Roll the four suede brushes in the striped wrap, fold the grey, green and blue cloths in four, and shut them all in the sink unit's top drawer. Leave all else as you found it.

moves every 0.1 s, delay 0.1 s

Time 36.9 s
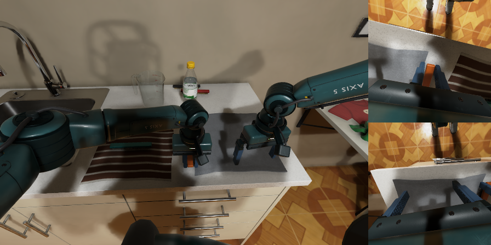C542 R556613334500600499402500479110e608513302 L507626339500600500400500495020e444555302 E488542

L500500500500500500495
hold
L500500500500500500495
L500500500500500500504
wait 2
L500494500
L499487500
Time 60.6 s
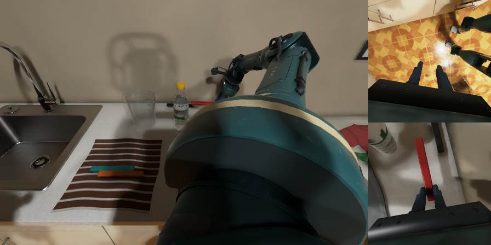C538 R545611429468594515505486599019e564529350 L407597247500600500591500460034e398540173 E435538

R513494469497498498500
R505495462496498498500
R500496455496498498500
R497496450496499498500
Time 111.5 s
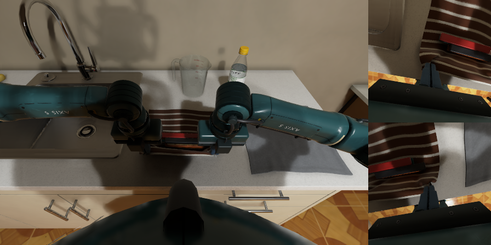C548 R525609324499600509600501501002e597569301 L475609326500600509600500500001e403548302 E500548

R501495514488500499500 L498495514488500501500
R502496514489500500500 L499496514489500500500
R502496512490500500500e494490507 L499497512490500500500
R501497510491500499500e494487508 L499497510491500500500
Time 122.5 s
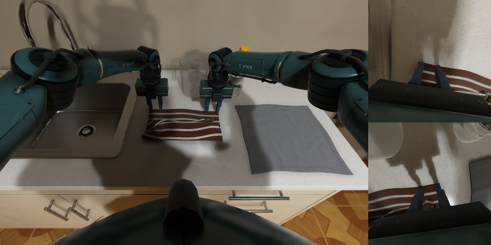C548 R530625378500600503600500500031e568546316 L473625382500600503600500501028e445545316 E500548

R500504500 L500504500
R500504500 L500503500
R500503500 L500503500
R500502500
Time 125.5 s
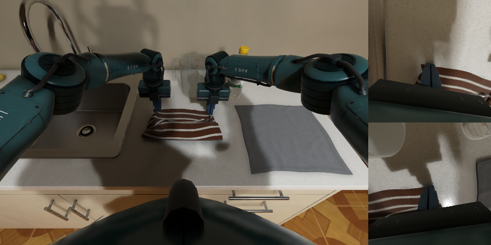C548 R527626378500600504600500500002e566547316 L475626383500600504600500500001e447547316 E500548

R500495499503500500500 L501496499503500500500
R500490499505500500500 L500491499506500500500
R500487498506500500500 L499488498507500500500
R500486498507500500500 L499487497507500500500
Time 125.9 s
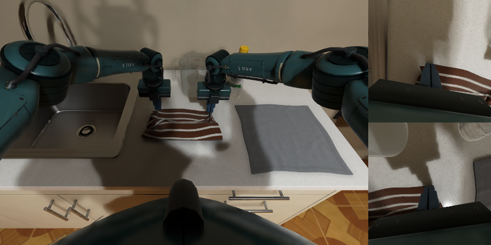C548 R527623377500599511600500500002e572542316 L475623382500599511600500500001e440540316 E500548

R500487498508500500500 L499488497507500500500
R500487498508500500500 L500488497508500500500e484484498
R500488497508500500500 L500489497508500500500e483487496
R500490496509500500500 L500490496509500500500e483489496
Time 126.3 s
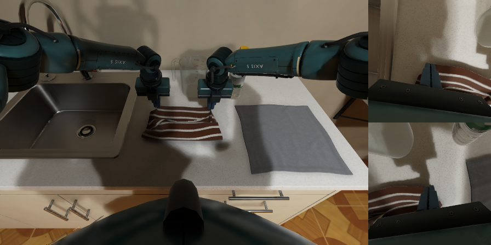C548 R527617376500597525600500500002e578536315 L475617381500597525600500500001e433533314 E500548

R500491495510500500500 L499491494510500500500e481492496
R500491493511500500500 L500491492511500500500e481492495
R500491492512500500500 L500491492513500500500e482491494
R500491491513500500500e509484495 L500491491513500500500e485491494
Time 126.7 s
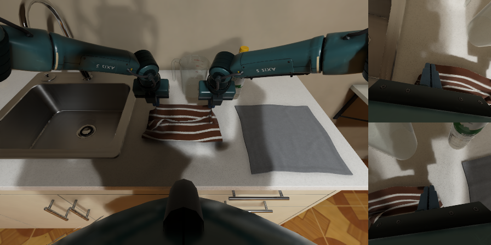C548 R527613373500592540600500500002e583530313 L475613377499592540600501501001e425529312 E500548

R500492490513500500500 L500492490512500500500e486495495
R500493491511500500500 L500493490512500500500e485500495
R500494492510500500500 L500493491511500499500e487502496
R500495493509500499500 L500494493509500500500e491501497
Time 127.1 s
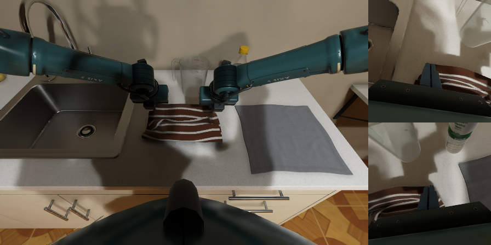C548 R527610369500583556600500501002e586525311 L475610373500583556600500501001e419528310 E500548

R500496494507500500500 L500496495507500500500e495499498
R500498497504500500500 L500498497
L500499499501500500500
hold
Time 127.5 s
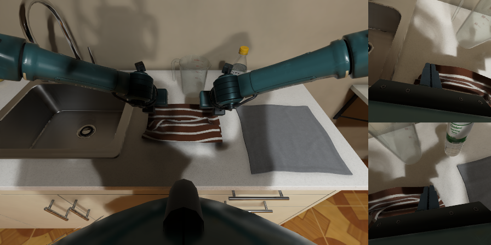C548 R527609368500579562600500501002e587525311 L475608371500579562600500501001e417528309 E500548

L500501500
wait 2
R500499500
Re501501499 L500499500e499501499
Re502503498 Le499503498
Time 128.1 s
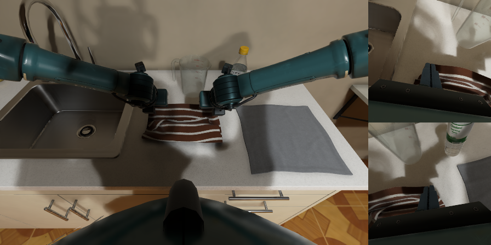C548 R527608368500579561600500501002e587525310 L475608372500579561600500501001e417528309 E500548

Re502504497 Le498504498
Re502504497 Le498504497
Re502504497 Le498505497
Re503506496 Le497506497
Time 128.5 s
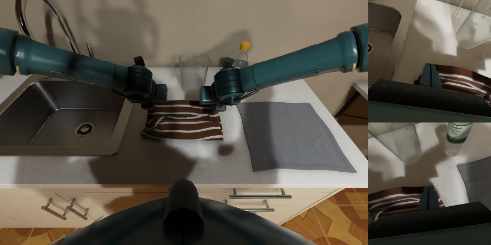C548 R527603368500579561600500501002e588522309 L475603371500579561600500501001e417524308 E500548

Re503507496 Le497507496
R500499500e503507495 L500499501e497508496
Re503508495 Le498508496
Re503509495 Le498509496
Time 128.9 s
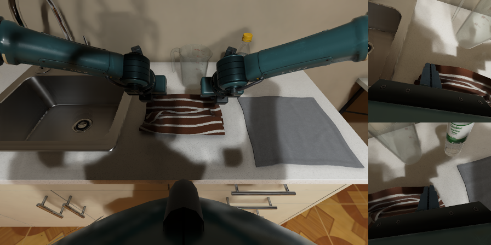C548 R527595368500579561600500501002e589517307 L475595372500579562600500501001e415520306 E500548

Re502509495 Le498509496
Re502509495 Le498509495
Re503510494 L500500500e498510495
Re503511494 Le498511495
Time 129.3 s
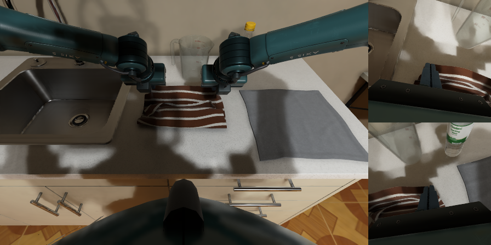C548 R527585368500579561600500501002e591512305 L475585372500579561600500501001e414514304 E500548

Re502511494 Le498512495
Re502511494 Le498512495
Re502512494 L500500500e499512495
R500500500e502511495 Le499511496
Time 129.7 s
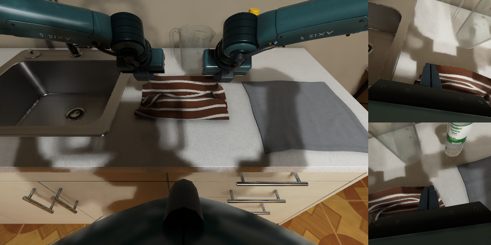C548 R528575368500579561600499501002e591507302 L475575372500579561600500501001e414510302 E500548

Re501510496 Le499510496
Re501508496 Le500509497
R500501500e501508497 Le500508497
Re501506497 L500501500e500506498
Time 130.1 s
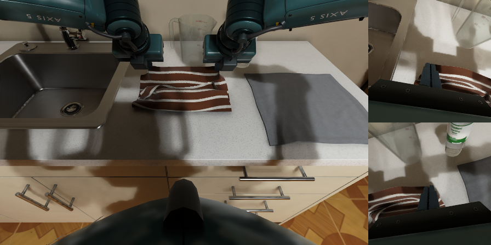C548 R527569368500579561600499501002e592505301 L475569372500579562600500500001e413508300 E500548

Le500505499
R500501500
Re501503499 Le500502499
hold
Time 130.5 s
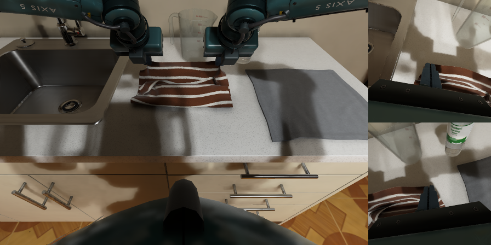C548 R527566368500579561600499501002e592504300 L475567372500579561600500501001e413507300 E500548

hold
hold
hold
hold
R500500498503500500500 L499500498503500500500
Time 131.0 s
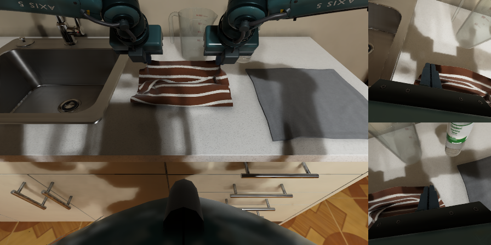C548 R527566368500579561600499501002e592503300 L475566372500579562600500501001e413506300 E500548

R500499496506500500500 L499500495506500500500
R500498494508500501500 L500499493508500500500
R500499492510500501500 L500499492509500500500
R501499491511500500500 L499498491511500501500
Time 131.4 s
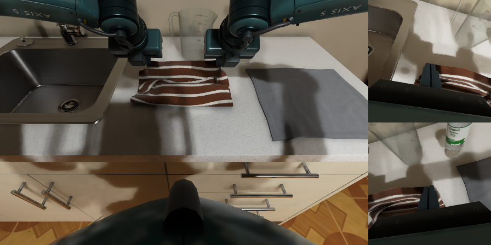C548 R527565366499573569600500500002e594503299 L475565369500573569600500501001e411505298 E500548

R501498491511500499500 L498498491512500500500
R501498491512500499500 L498498490512500500500
R501498491513500500500e500500500 L499498490512500500500
R501499490512500500500e499500501 L500498490512500500500
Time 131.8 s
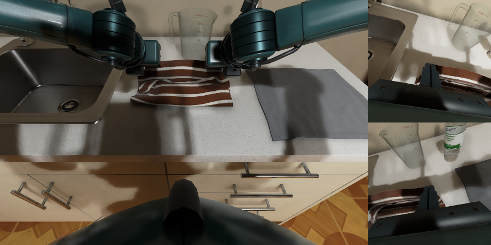C548 R528564361499557582600500501002e595503298 L475564364499557582600500501001e409506297 E500548

R500498490511500500500e498502502 L499498490512500500500
R500499491511501500500 L499499490511500500500
R501500492511501500500 L499500491511500500500
R501501491511500500500 L500501491512500500500e505503505
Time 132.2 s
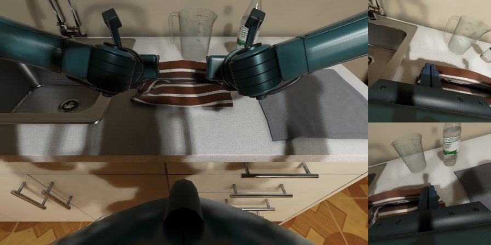C548 R528564357499543590600500501002e594505300 L475564360500544590600500501001e408509298 E500548

R501502491512500499500 L500502490512500500500e508505507
R501503491512500499500 L500502490511499501500
R500504491511500500500 L500504490511499500500e511505509
R500504491510501500500e482501508 L501504490510500500500e531481505
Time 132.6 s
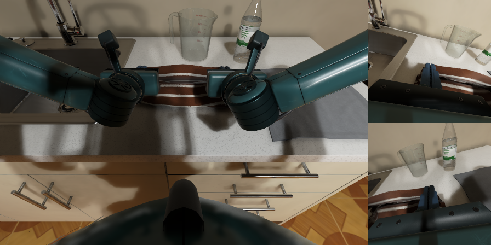C548 R528565353499527596600500501002e591509303 L475565356499527596600500501001e412511302 E500548

R500504491509501500500e466483505 L500504491509500500500e550462501
R500502493508500500500e461476502 L499501494508500500500e548467499
R500502495505500499500e467482500 L498501495505500500500e537481498
R500501498502501499500e482491499 L499501497502499500500e520492499
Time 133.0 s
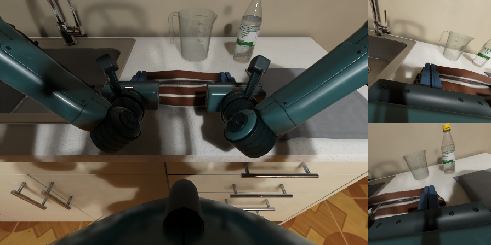C548 R528566350499513599600500501002e576501305 L475566352500513599600500500001e431498302 E500548

Re494498500
hold
L499501501500500501500
hold
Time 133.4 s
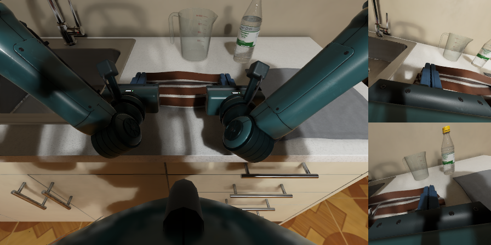C548 R528566350499513599600500501002e575501305 L475566352499512599600500501001e433498302 E500548

L500500500
L500500499
R501500498 L500500498
R501501496 L499501497
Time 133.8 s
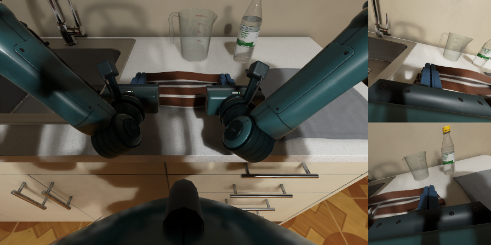C548 R528566349499513599600500501002e575501305 L475566352499512599600500501001e433498302 E500548

R501501495501500500500 L499501495
R500501494 L499501494501500500500
R501501493 L500501493
R501502493 L499502492
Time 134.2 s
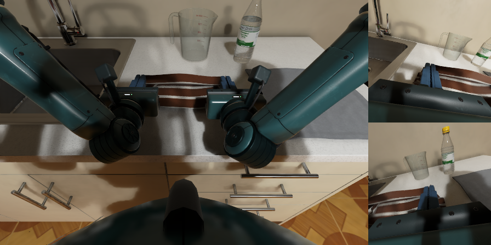C548 R528566347499512599600500501002e575502305 L475567349499512599600500500001e433498303 E500548

R501502492 L499502492
R501502492501501500500 L499501492
R501502492e494502502 L500501492
R500501493e495500501 L499501493501499500500e506501501
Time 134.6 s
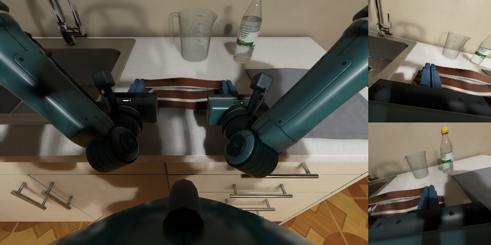C548 R528567343499511599600500501002e573502306 L475567345500511599600500500001e434499303 E500548

R500501493e496501501 L499501493
R501501494 L499501494
R501501495 L499502495
R501501496 L499501496
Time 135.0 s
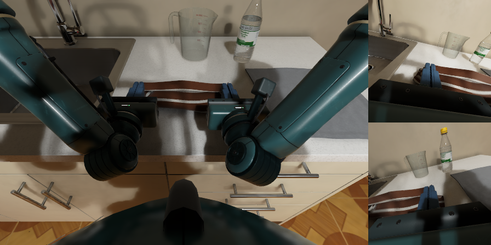C548 R528567340499511599600500501002e572503307 L475568343499511599600500501001e436500304 E500548

hold
hold
hold
R501501499 L499501499
R501502498499500500500 L499502497499500500500
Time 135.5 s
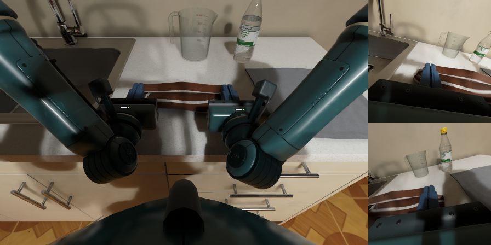C548 R528567340499511599600500501002e571503307 L475568342499511599600500501001e436500304 E500548

R501502496 L499502496498500500500
R501502496498500500500 L499502496
R501502497 L499502496498499500500
R502502497499501500500 L499502497
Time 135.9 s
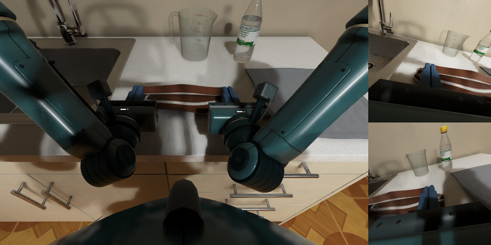C548 R528568338499513599600501501002e572503307 L474568340499513599600500501001e436500304 E500548

hold
hold
hold
R501501500500500500522 L498500500500500501523
hold
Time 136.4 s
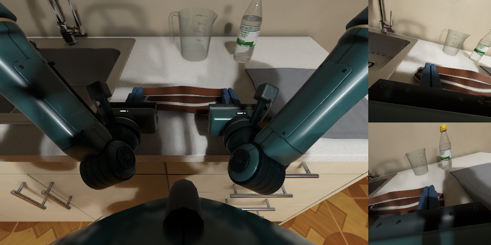C548 R528569338499513599600501501003e572504307 L474569340499514599600500501002e435500304 E500548

L499500500
hold
hold
hold
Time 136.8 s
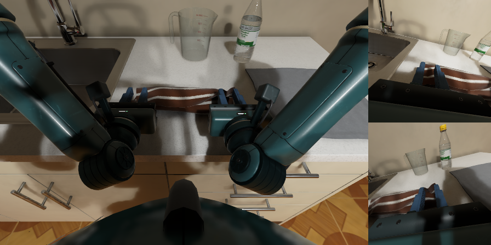C548 R529569338499513599600501501024e572504307 L474569340499514599600500501024e435500304 E500548

hold
hold
B496500500
B484500500
B471500500
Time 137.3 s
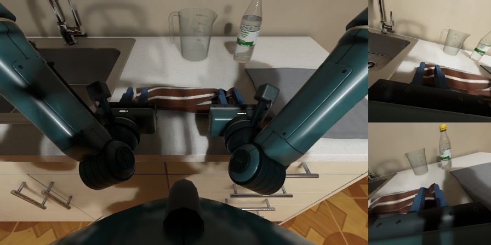C548 R528569338499514599600501501024e572504306 L474569340499514599600500501024e435500303 E500548

B468500500
B476500500
hold
hold
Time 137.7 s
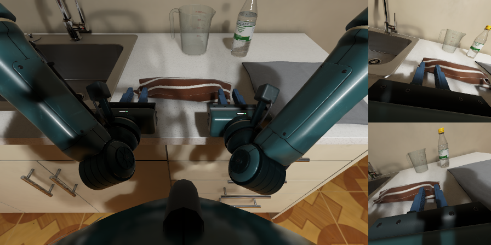C548 R528569338499513599600501501024e572504308 L474569340499513599600500501024e435500305 E500548

hold
hold
hold
hold
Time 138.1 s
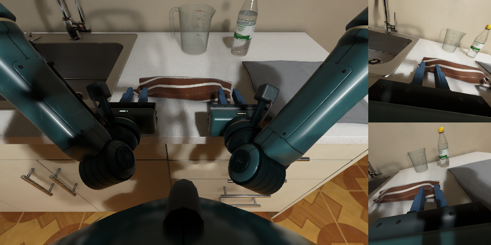C548 R528569338499513599600501501024e572504307 L474569340499514599600500501024e435500304 E500548

hold
R500498500 L500497500
R500493500e500493500 L500493500e500493500
R500486500e499486501 L500487500e501487501
R500481500e499481501 L500482500e501482501
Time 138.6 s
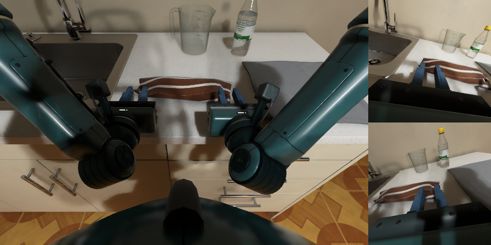C548 R528568338499513599600501501024e572504307 L474568340499514599600500501024e435500304 E500548

R500477500e501478499 L500477500e499477499
R500473500e503474497 L500473500e497474496
R500475500e502476498 L500475500e498476498
R500479500e500479500 L500479500e500479500
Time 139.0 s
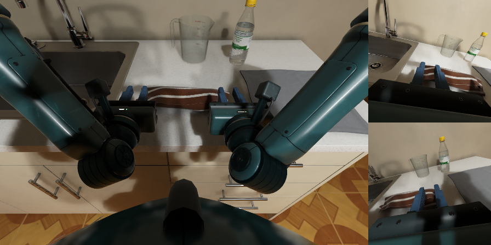C548 R528567338499514599600501501024e573501306 L474567340499514599600500501024e434497303 E500548

R500481500e499481501 L500481500e500481501
R500480500e500480500 L500480500e500480500
R500480500e500480500 L500480500e500480500
R500479500e500480500 L500479500e500480500
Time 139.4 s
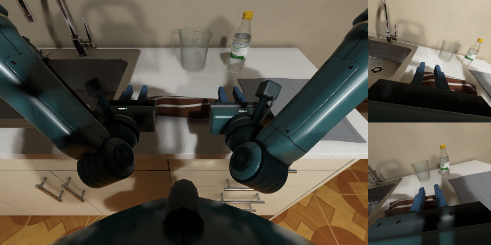C548 R528567338499514599600501501024e573501306 L474567340499514599600500501024e435498303 E500548

R500480500e500480500 L500480500e500480500
R500481500e500481500 L500481500e500481500
R500481500e499481500 L500481500e501481500
R500481500e499481501 L500481500e501481500
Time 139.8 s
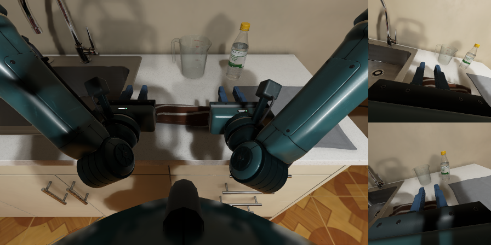C548 R528567338499514599600501501024e573503306 L474567340499514599600500501024e435499303 E500548

R500481500e499481501 L500481500e500481501
R500480500e500480500 L500480500e500480500
R500482500e499482501 L500482500e501481501
R500487500e497486503 L500487500e504486504
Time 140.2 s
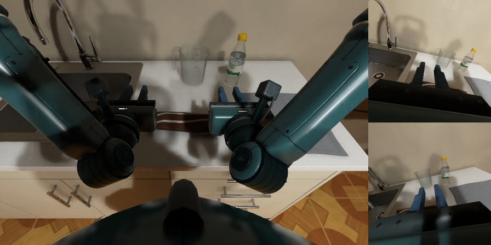C548 R528567338499513599600501501024e573503306 L474567340499514599600500501024e435499303 E500548

R500493501e497492503 L500493500e503492503
hold
L500500500
hold
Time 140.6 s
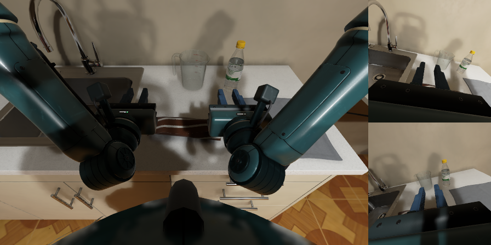C548 R528569338499513599600501501024e572504307 L474569340499514599600500501024e436500304 E500548

hold
hold
B500499500
B500497500
B500493500
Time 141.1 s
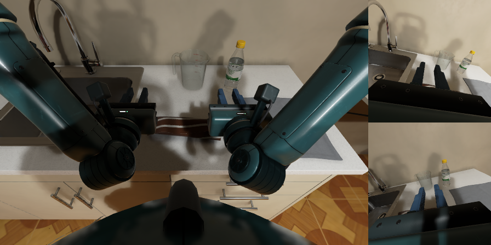C548 R529569338499513599600501501024e572504307 L474569340499514599600500501024e436500304 E500548

B501489500
B501486500
B500483500
B500480500
